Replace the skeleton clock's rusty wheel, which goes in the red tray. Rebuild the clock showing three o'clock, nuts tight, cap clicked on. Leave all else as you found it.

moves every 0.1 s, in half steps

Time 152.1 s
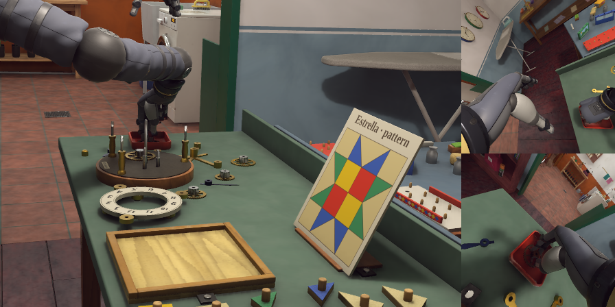C516 R453604628499600502451498587010t515534624i524558626m506559625r489543556l478542551e441543535 L453532653500600500418500443096t515512623i521394624m504394625r487393622l472396602e368516675

R500508500t501507498i499496499m500497499
Rt500499500i500499500m500499500
Rt500498500i500502500m500502500
R500506498t500497500i500503500m500503500
R500492496t500497500i500505500m500504500
R502476496500502500500t500492500i500510500m500508500r500499502l500499501
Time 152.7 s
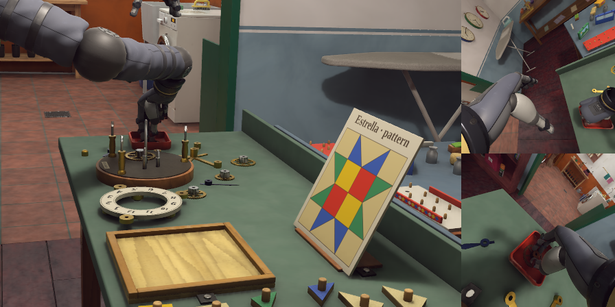C516 R453603627499600501451498587017t514530624i524562626m506563625r489543556l478542551e441543534 L453532653500600500418500443096t515512623i521394624m504394625r487393622l472396602e368516675

R512462495500512500500t501494501r501497503l501498505
R527458486500526500500t501497501i500505500m500504500r500499505l500499503
R555466473500552502500r500499503l501499506
R582478459498574502500r500500502l501499504e507470442
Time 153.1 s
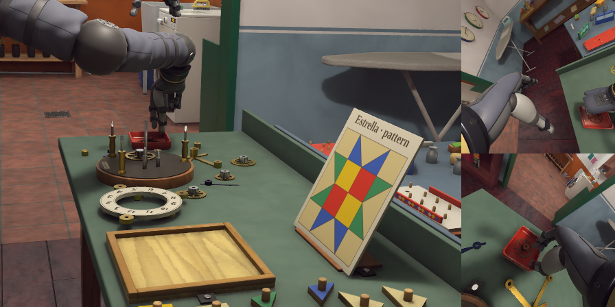C516 R462595623499600501478499598028t515526625i524569626m506568625r490541561l478540556e443539528 L453532653500600500418500443096t515512623i521394624m504394625r487393622l472396602e368516675

R594484454498586500500r500501504e505468444
R599488452500590500500r500501504e502474454
R599494452500592500500l500500501
R598496454500592500500r500500502l500500501
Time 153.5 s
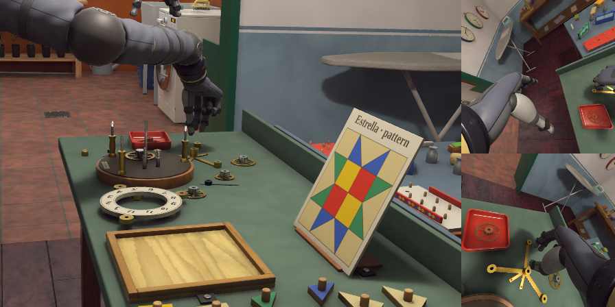C516 R484593612499600501544500590028t515526625i524569626m506568625r490542565l479539559e443533518 L453532653500600500418500443096t515512623i521394624m504394625r487393622l472396602e368516675

R598500454498592500500r500499501
R598504454498590500500
R592510458498584500500r500499501
R580518461498576500500
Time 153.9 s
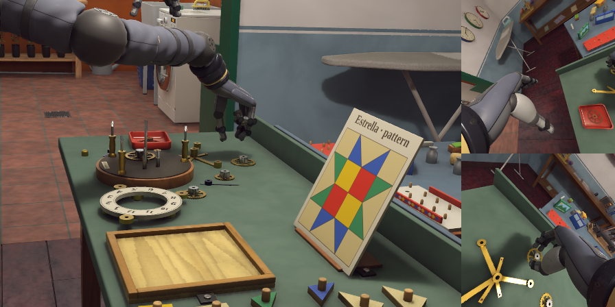C516 R504594603499600501589501545028t515526625i524569626m506568625r490541566l478539559e444534520 L453532653500600500418500443096t515512623i521394624m504394625r487393622l472396602e368516675

R550524476498550498500e501506530
R521526490498522498500
R504516496
hold
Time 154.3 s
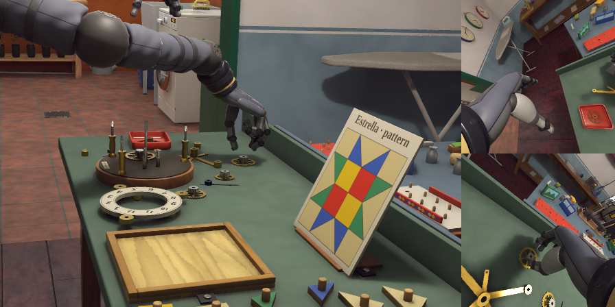C516 R509598600500600500595500530028t515526625i524569626m506568625r490540566l478539559e444535525 L453532653500600500418500443096t515512623i521394624m504394625r487393622l472396602e368516675

R498502500
hold
hold
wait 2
R498514500
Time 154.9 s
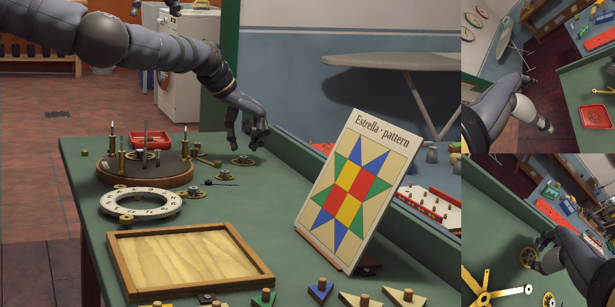C516 R509598600500600500595500530028t515526625i524569626m506568625r490540566l478539559e444535525 L453532653500600500418500443096t515512623i521394624m504394625r487393622l472396602e368516675

R498528500
R500530500
R502522500
R500512500
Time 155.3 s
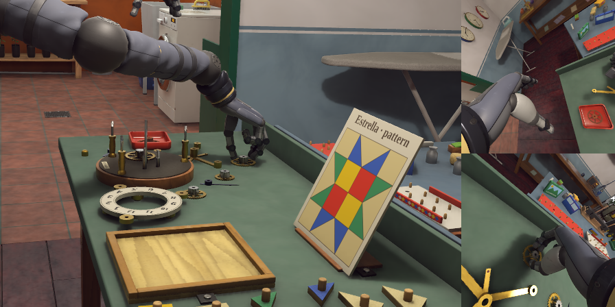C516 R509604600500600500595500530028t515526625i524569626m506568625r490540566l478539559e443538526 L453532653500600500418500443096t515512623i521394624m504394625r487393622l472396602e368516675

R498504500
hold
hold
Rt500506500i500495500m500496500
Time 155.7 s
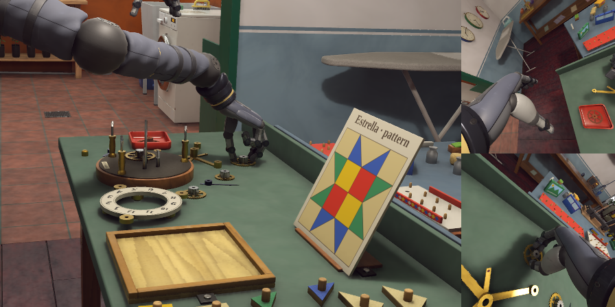C516 R509604600500600500595500530027t515526625i524568626m506568625r490540566l478539559e443538526 L453532653500600500418500443096t515512623i521394624m504394625r487393622l472396602e368516675

Rt500507500i500494500m500495500
Ri500494500m500495500
Rt500506500i500493500m500495500
Rt500506500i500494500m500495500
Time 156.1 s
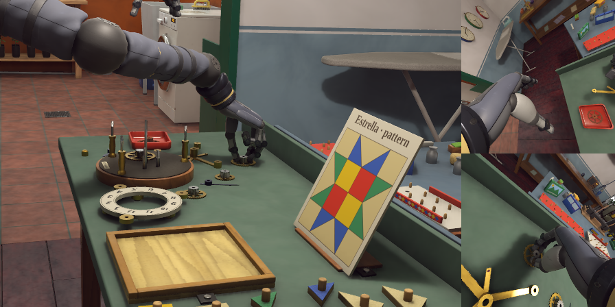C516 R509604600500600500595500530013t515533625i524561626m506562626r490540566l478539559e443538526 L453532653500600500418500443096t515512623i521394624m504394625r487393622l472396602e368516675

Rt500506500i500493500m500495500
Rt500505498i499497499m500498499
Rt501510496i499495498m500496498r500500498l501500499
Rt501516494i498494497m500494497r500500497l501500497
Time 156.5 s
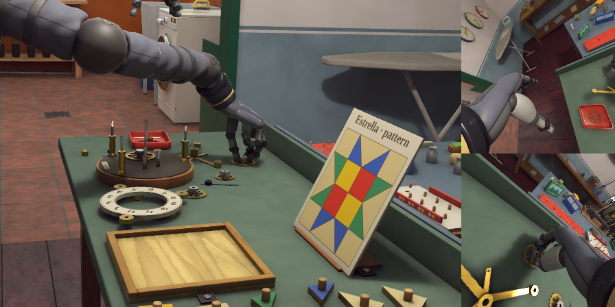C516 R509604600500600500595500530011t515534625i524559626m506561626r490540565l479539559e443538526 L453532653500600500418500443096t515512623i521394624m504394625r487393622l472396602e368516675

Rt502517494i498492497m500493497
R500498500r500500497
R500488500r500500497l501500498
R500478500l501501498
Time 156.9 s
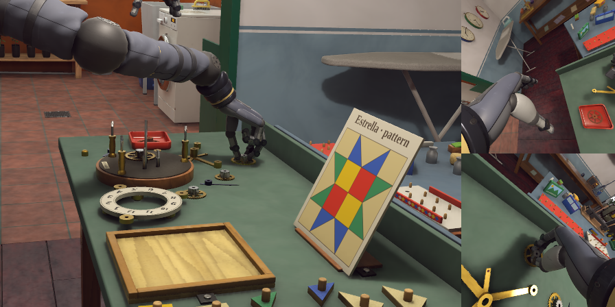C516 R509603600500600500595500530010t515535624i524559626m506561626r490540561l479539556e443538526 L453532653500600500418500443096t515512623i521394624m504394625r487393622l472396602e368516675

R500470500m499492497r500500497l500500498
R500470500l500500498
R500480500
Rr500501497l500501498
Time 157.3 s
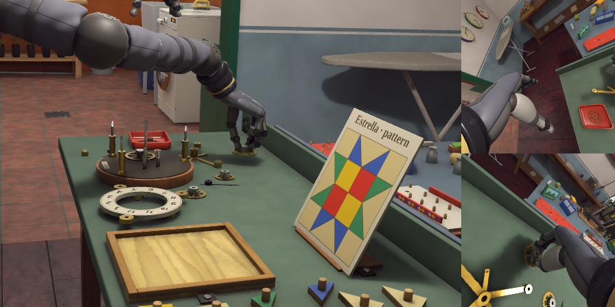C516 R509598600500600500595500530009t515535624i524559626m505560626r490540559l479539553e444536525 L453532653500600500418500443096t515512623i521394624m504394625r487393622l472396602e368516675

hold
hold
Ri499491497r500501499l500501499
hold
hold
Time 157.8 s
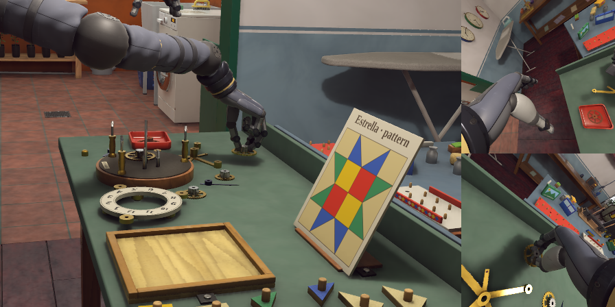C516 R509598600500600500595500530009t515535624i524559626m505560626r490542557l478541552e444536525 L453532653500600500418500443096t515512623i521394624m504394625r487393622l472396602e368516675

R496486498r499501499l500501499
R489470493500498500500
R471454483502490500500
R450444472502482500500
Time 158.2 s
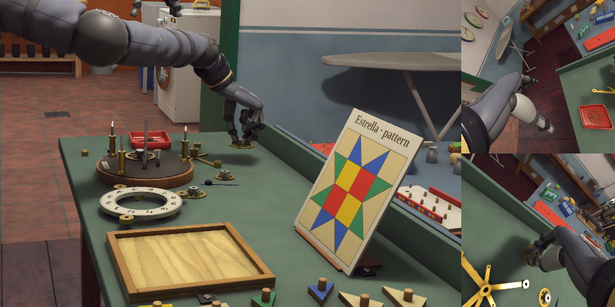C516 R506593599500600500594500533009t515535624i525559626m505560626r490542556l478542551e444533520 L453532653500600500418500443096t515512623i521394624m504394625r487393622l472396602e368516675

R433442460500474500500e489466415
R424446455500470500500e484464412
R418452453500470498500e474466407
R416456450500468498500
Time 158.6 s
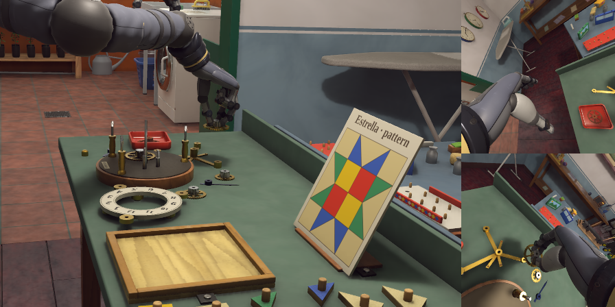C516 R491581590502600501586498552009t515535624i525559626m505560626r490542556l478542551e440526501 L453532653500600500418500443096t515512623i521394624m504394625r487393622l472396602e368516675

R414462450500468500500
R414466450502468500500
R412470450500466500500
R412472450500466500500
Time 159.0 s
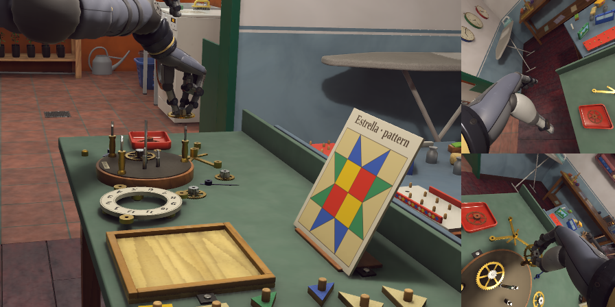C516 R472573579503600502571497571009t515535624i525559626m505560626r490542556l478542551e431520483 L453532653500600500418500443096t515512623i521394624m504394625r487393622l472396602e368516675

R418482453500470500500
R429494460500474500500
R456508476500482502500
R483518490500492502500
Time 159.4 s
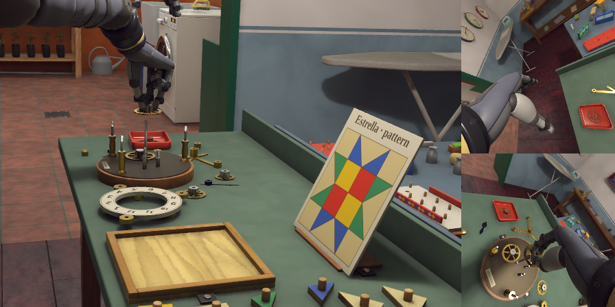C516 R458572570503600502556496583009t515535624i525559626m505560626r490542556l478542551e422515472 L453532652500600500418500443096t515512623i521394624m504394625r487393622l472396602e368516675

R496514498
hold
hold
hold
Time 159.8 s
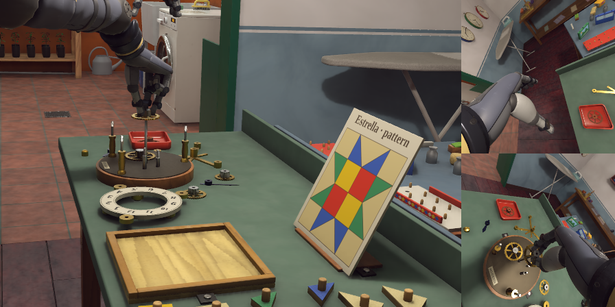C516 R457574570502600502556497583009t515535624i525559626m505560626r490542556l478542551e421515472 L453532653500600500418500443096t515512623i521394624m504394625r487393622l472396602e368516675

R500500500
hold
hold
hold
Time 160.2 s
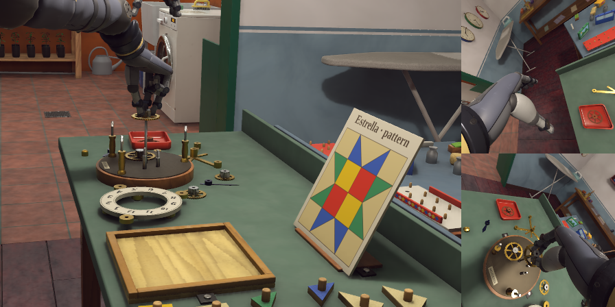C516 R457574570502600502556497583009t515535624i525559626m505560626r490542556l478542551e421515472 L453532653500600500418500443096t515512623i521394624m504394625r487393622l472396602e368516675

Rt502514495m501492496r500501500
hold
hold
R500502500
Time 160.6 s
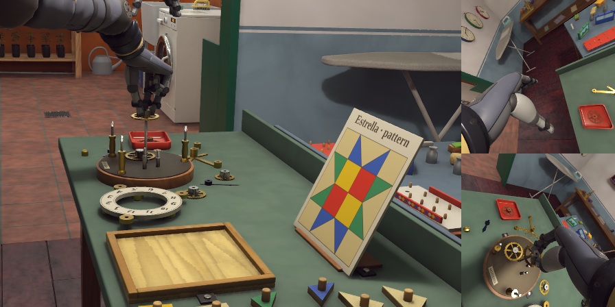C516 R457574570502600502556497583009t515535624i525558626m507560625r490543556l478542551e421515472 L453532653500600500418500443096t515512623i521394624m504394625r487393622l472396602e368516675

R500506500498500498500
R498510500
R498510500
R500510500
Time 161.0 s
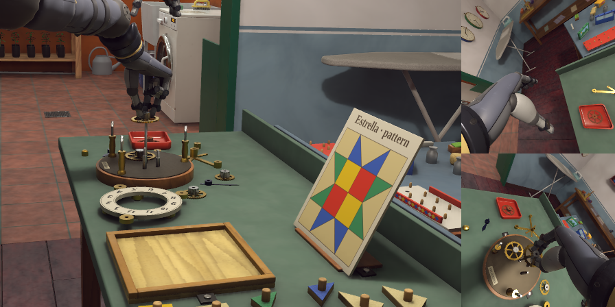C516 R457575570504600502556496583009t515534624i525558626m507560625r490543556l478542551e422515472 L453532653500600500418500443096t515512623i521394624m504394625r487393622l472396602e368516675

R500512500500500500500
R500498500m499494497
R500498498
hold
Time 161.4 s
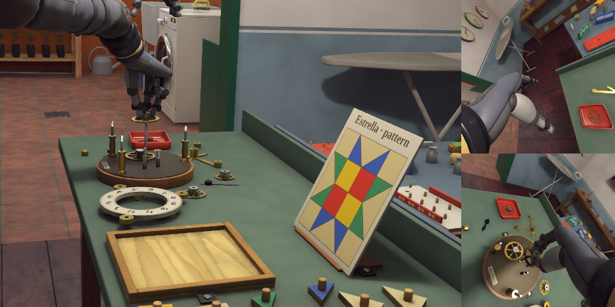C516 R457575570504600502556497583009t515534624i524558625m506560625r490543556l478542551e422515472 L453532653500600500418500443096t515512623i521394624m504394625r487393622l472396602e368516675

hold
hold
hold
R500492500
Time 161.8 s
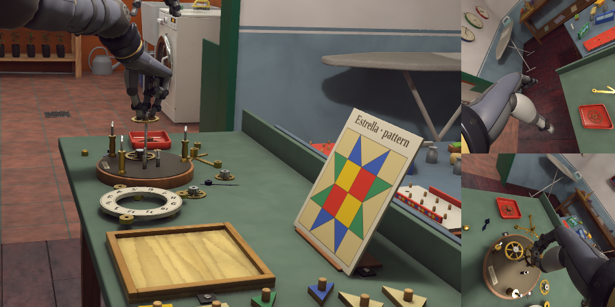C516 R457575570503600502556497583009t515534624i524558625m506560625r490543556l478542551e422515472 L453532653500600500418500443096t515512623i521394624m504394625r487393622l472396602e368516675

R500486500
hold
hold
hold
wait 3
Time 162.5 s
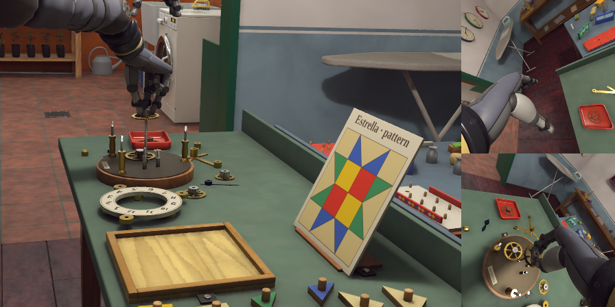C516 R457574570504600502556497583009t515534624i524558625m506560625r490543556l478542551e421515472 L453532653500600500418500443096t515512623i521394624m504394625r487393622l472396602e368516675

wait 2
R502502502502500502500
R502504502502500504500
R500508500
R500508500
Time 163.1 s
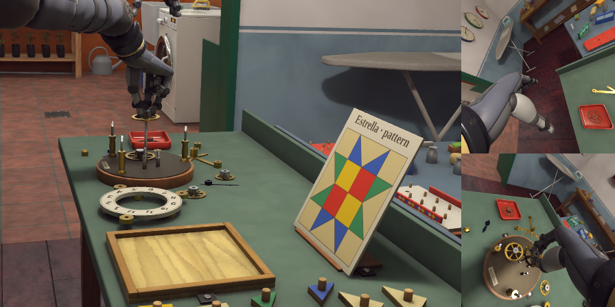C516 R457575570502600503556497583009t515534624i524558625m506560625r490543556l478542551e422515472 L453532653500600500418500443096t515512623i521394624m504394625r487393622l472396602e368516675

R500508500
R500508500
R500508500
R500506500
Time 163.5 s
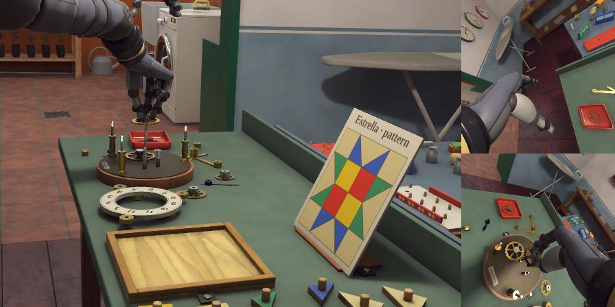C516 R458576570502600502556497583009t515534624i524558625m506560625r490543556l478542551e422516472 L453532653500600500418500443096t515512623i521394624m504394625r487393622l472396602e368516675

hold
hold
hold
R498510500
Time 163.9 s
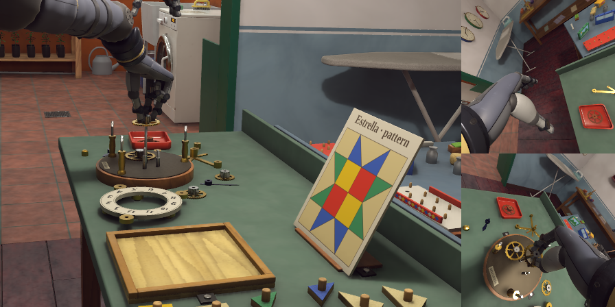C516 R458577570502600503556497583009t515534624i524558625m506560625r490543556l478542551e422516472 L453532653500600500418500443096t515512623i521394624m504394625r487393622l472396602e368516675

R498524500
R500536500
R500542502
R500546502
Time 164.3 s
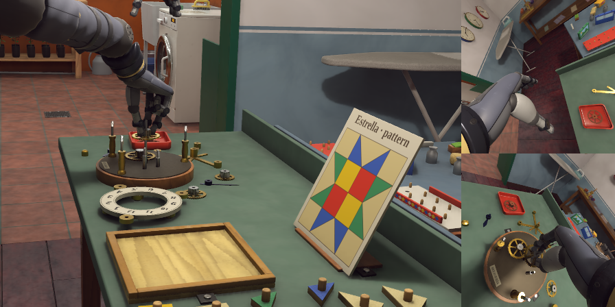C516 R458585570502600502556497583009t515534624i524558625m506560625r490543556l478542551e423517473 L453532653500600500418500443096t515512623i521394624m504394625r487393622l472396602e368516675

R498546500
R498538500
R500528500
R498516500
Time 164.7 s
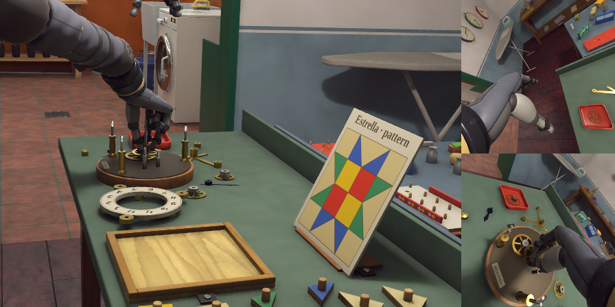C516 R458593570501600502556497583009t515535624i524558625m506560625r490543556l478542551e424520475 L453532653500600500418500443096t515512623i521394624m504394625r487393622l472396602e368516675

Rt503516495i497491497m500494498
hold
hold
R500500500
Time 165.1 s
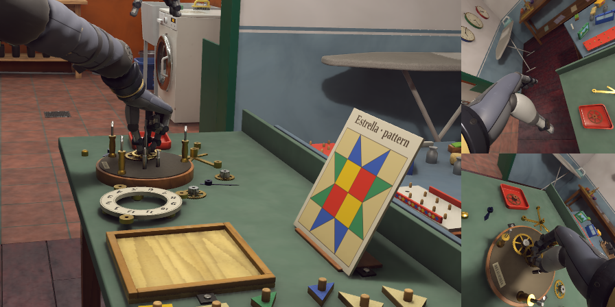C516 R457593570502600502556497583010t515535624i523558626m506560625r490543556l478542551e424520475 L453532653500600500418500443096t515512623i521394624m504394625r487393622l472396602e368516675

R500504502
R500508502
R500508500
R500506500
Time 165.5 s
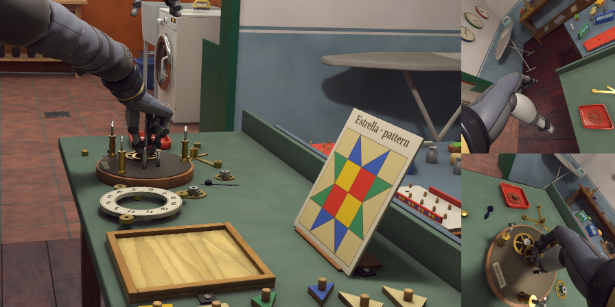C516 R458595570502600503556497583010t515535624i523558626m506560625r490543556l478542551e424521475 L453532653500600500418500443096t515512623i521394624m504394625r487393622l472396602e368516675

hold
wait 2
R500500500t501508498i499495498m500497499
Rt500499500i500499500m500499500
Rt500499500i500502500m500502500
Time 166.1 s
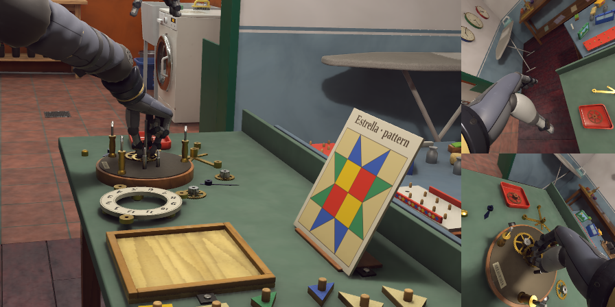C516 R458595570502600502556497583011t515534625i523559626m506560625r490543556l478542551e424521475 L453532653500600500418500443096t515512623i521394624m504394625r487393622l472396602e368516675

R498496500t500498500i500503500m500503500
R498484500t500497500i500504500m500504500
R500466500t500492500i500509500m500508500r500499502l500499501
R500444500t500493500r500500504l501497503
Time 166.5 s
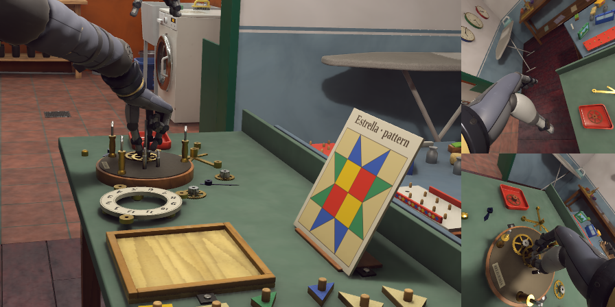C516 R458592570502600502556497583020t515530625i524564626m506565625r490543556l478542551e424520475 L453532653500600500418500443096t515512623i521394624m504394625r487393622l472396602e368516675

R500428500t500496500i500505500m500503500r500499505l500499504
R500424500r500499503l501498504
R502432496500502502500r500497504l501499506
R520462480500512502500r500498504
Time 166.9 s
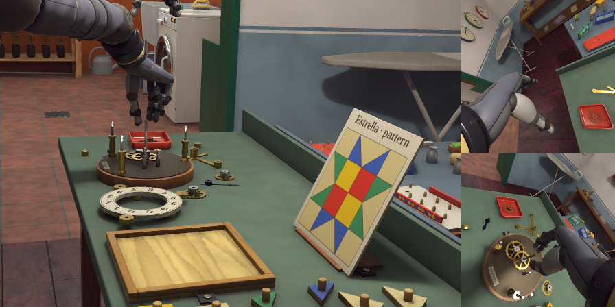C516 R458576570501600502556497583028t515526625i524569626m506568625r490541561l478539556e422516472 L453532653500600500418500443096t515512623i521394624m504394625r487393622l472396602e368516675

R542496460498522502500r500499504
R559524443498530502500
R568542434500536502500r500500502
R568552432500538500500
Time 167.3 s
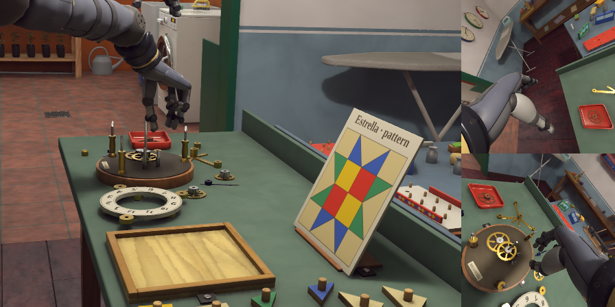C516 R469580559500600502572499569028t515526625i524569626m506568625r490540565l479539559e419514470 L453532653500600500418500443096t515512623i521394624m504394625r487393622l472396602e368516675

R564556433498536500500
R560562439498532502500
R553562448498528500500
R533552467498518500500
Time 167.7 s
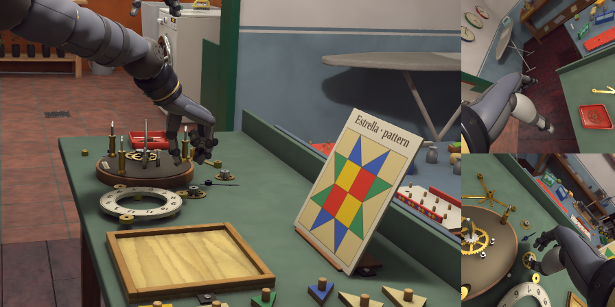C516 R483593545500600501587500549028t515526625i524569626m506568625r490540566l479539559e419516470 L453532653500600500418500443096t515512623i521394624m504394625r487393622l472396602e368516675

R513538485498508500500
R502518498
hold
hold
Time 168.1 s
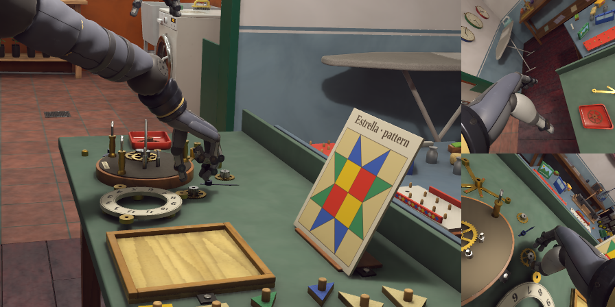C516 R484598543499600500589501546028t515526625i524569626m506568625r490540566l479539559e420518471 L453532653500600500418500443096t515512623i521394624m504394625r487393622l472396602e368516675

R500500500
hold
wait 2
R498512500
R498526500
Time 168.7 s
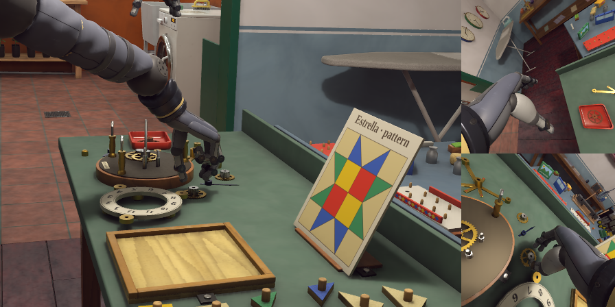C516 R484599543500600500589500546028t515526625i524569626m506568625r490540566l479539559e421518472 L453532653500600500418500443096t515512623i521394624m504394625r487393622l472396602e368516675

R498530500
R500526500
R500514500
hold
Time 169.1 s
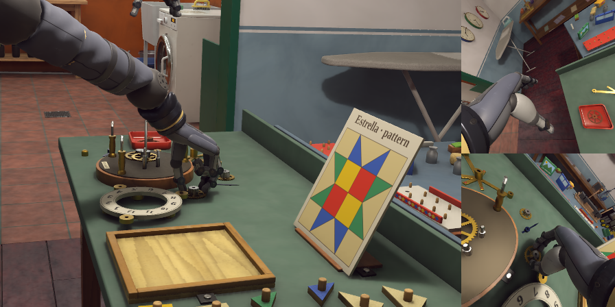C516 R484604543500600500589500546028t515526625i524569626m506568625r490540566l479539559e422520473 L453532653500600500418500443096t515512623i521394624m504394625r487393622l472396602e368516675

hold
Rt500506500i500494500m500496500
Ri500493500m500495500
Rt500506500i500493500m500495500
Rt500506500i500492500m500495500
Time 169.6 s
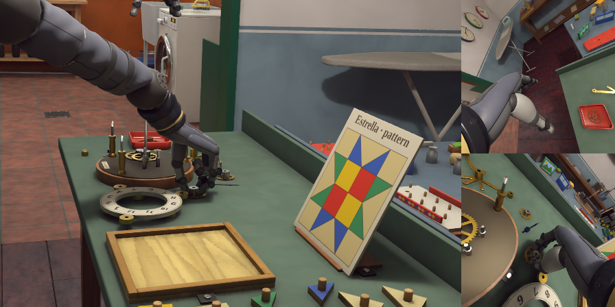C516 R484604543500600500589500546017t515531625i524562626m506563625r490540566l479539559e422520473 L453532653500600500418500443096t515512623i521394624m504394625r487393622l472396602e368516675

Rt500506500i500493500m500495500
Rt500503500i500496499m500495500
Rt500500499i500498499m500494500
Rt501507498i499494498m500498499
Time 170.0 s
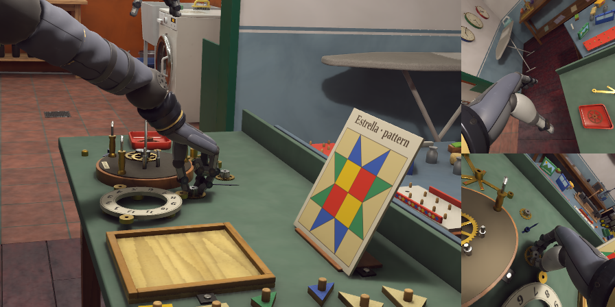C516 R484604543500600500589500546012t515532625i524559626m506559626r490540566l479539559e422520473 L453532653500600500418500443096t515512623i521394624m504394625r487393622l472396602e368516675

Rt501514496i499492498m500497498r500501498l500501498
Rt501516496i499492498r500500497l501500497
Rm500496498
R500490500t502513496r500500497l501500497
